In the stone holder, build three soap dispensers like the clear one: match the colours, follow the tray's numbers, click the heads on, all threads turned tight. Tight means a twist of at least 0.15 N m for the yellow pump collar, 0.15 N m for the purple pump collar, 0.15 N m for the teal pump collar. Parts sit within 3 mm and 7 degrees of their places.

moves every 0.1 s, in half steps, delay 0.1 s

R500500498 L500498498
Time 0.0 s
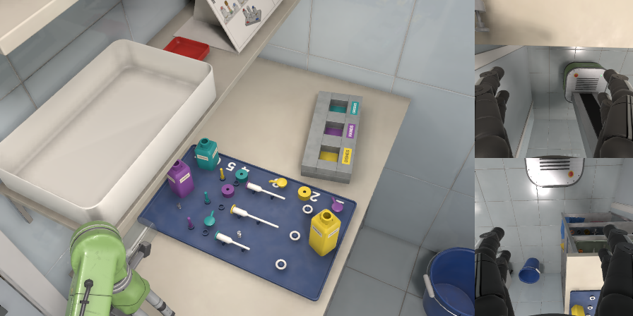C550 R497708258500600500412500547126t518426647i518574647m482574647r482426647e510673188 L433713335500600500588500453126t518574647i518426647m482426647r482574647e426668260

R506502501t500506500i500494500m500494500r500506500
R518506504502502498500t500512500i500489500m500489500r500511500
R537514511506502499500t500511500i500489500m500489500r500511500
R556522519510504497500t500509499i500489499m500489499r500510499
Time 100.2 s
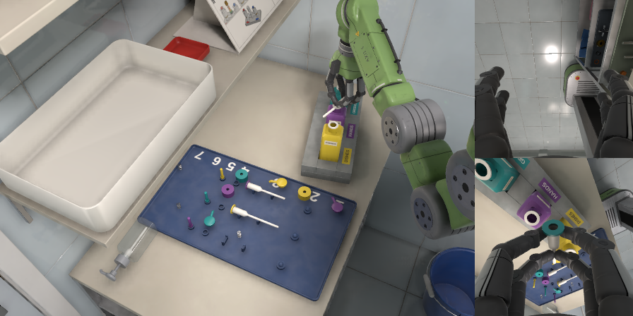C550 R555706474497600492549495413011t518486647i518513647m482507645r482493645e574663405 L433729281500600500550500586126t518574647i518426647m482426647r482574647e507684271

R557500539504536496500
R555502539506536497500e520502524
R555508539505536494500
R555514537505536494500
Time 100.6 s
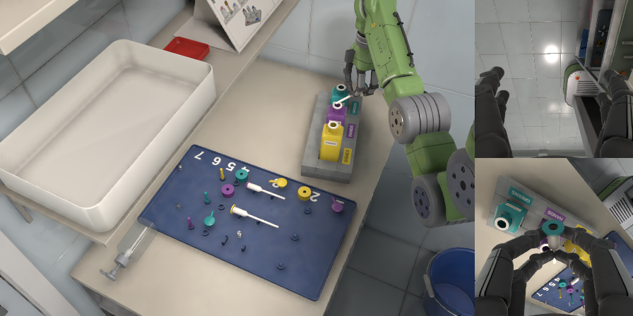C550 R567707483498600496524496403011t518486647i518513647m482507645r482493645e578664411 L433729281500600500551500586126t518574647i518426647m482426647r482574647e507684271

R553524537505536492500
R549538535505536490500
R543550534503536490500
R539560534503534490500
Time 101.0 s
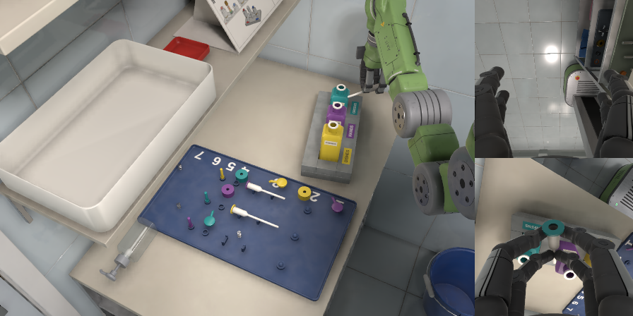C550 R578714492503600498497498400011t518486647i518513647m482507645r482493645e582667417 L433729281500600500551500586126t518574647i518426647m482426647r482574647e507684271

R533564535503532488500
R521554530503524490500
R512536521503516494500
R507520511502508496500
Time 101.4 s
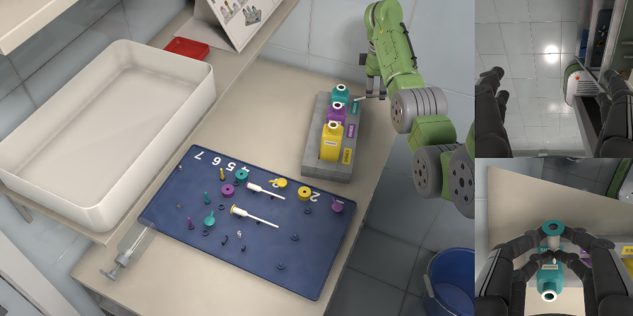C550 R584726499509600497476499403011t518486647i518513647m482507645r482493645e583671424 L433729281500600500551500586126t518574647i518426647m482426647r482574647e507684271

hold
hold
hold
hold
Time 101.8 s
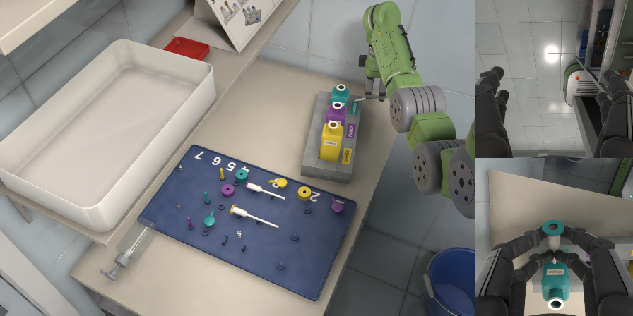C550 R585728500510599497473500404011t518486647i518513647m482507645r482493645e583671425 L433729281500600500550500586126t518574647i518426647m482426647r482574647e507684271

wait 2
R498498496
R496498496
R498498496
hold
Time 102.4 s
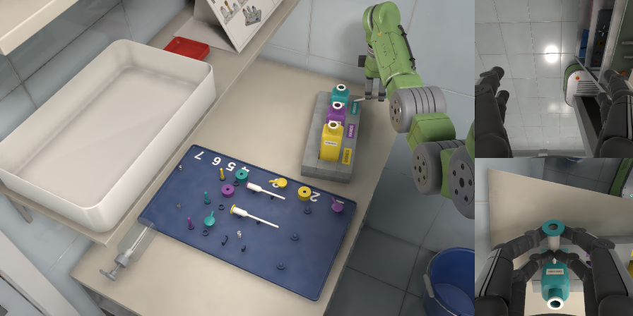C550 R584728500510599497473500404011t518486647i518513647m482507645r482493645e583671425 L433729281500600500551500586126t518574647i518426647m482426647r482574647e507684271

hold
R492504499t500505498i500494498m500499500r500499500
R482506502i500495498m500501500
R478496504t500504499r500498501
R478482504i500496499m500502501
